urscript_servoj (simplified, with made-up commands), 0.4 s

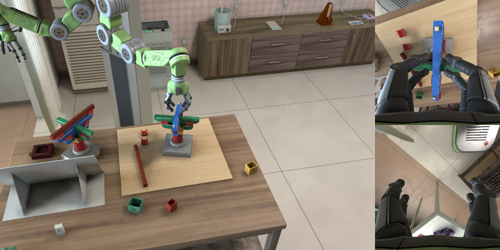R joints 48 -38 81 75 105 164 -32, 299 -436 1016, 0 0 -100, 0 100 0, 126, tips 18 -74 147, 18 74 147, -18 74 147, -18 -74 147. L joints 83 -19 85 46 115 152 -24, 126 591 1016, -3 -5 -100, -54 84 -3, 29, tips 18 22 146, 18 -23 146, -18 -26 146, -18 22 145. Torso joints 801. Base. Camera 1083 1368 1937, -61 -46 -64, -60 80 0
right: servoj([0.8300, -0.6615, 1.4126, 1.3101, 1.8391, 2.8682, -0.5614])
right: rq_move(0)
right: set_thumb([0.018, -0.074, 0.147])
right: set_index([0.018, 0.074, 0.147])
right: set_middle([-0.018, 0.074, 0.147])
right: set_ring([-0.018, -0.074, 0.147])
left: servoj([1.4438, -0.3359, 1.4799, 0.7947, 2.0131, 2.6538, -0.4173])
left: rq_move(196)
left: set_thumb([0.018, 0.022, 0.146])
left: set_index([0.018, -0.023, 0.146])
left: set_middle([-0.018, -0.026, 0.146])
left: set_ring([-0.018, 0.022, 0.145])
set_torso([0.801])
set_base([0.000, 0.000, 0.0000])

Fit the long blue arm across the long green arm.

right: servoj([0.8306, -0.6605, 1.4101, 1.3113, 1.8402, 2.8673, -0.5611])
left: servoj([1.4086, -0.2990, 1.4532, 0.8311, 2.0377, 2.6459, -0.3745])
left: rq_move(183)
left: set_thumb([0.018, 0.026, 0.147])
left: set_index([0.018, -0.026, 0.147])
left: set_middle([-0.018, -0.027, 0.146])
left: set_ring([-0.018, 0.025, 0.146])
set_base([0.000, 0.000, -0.0001])
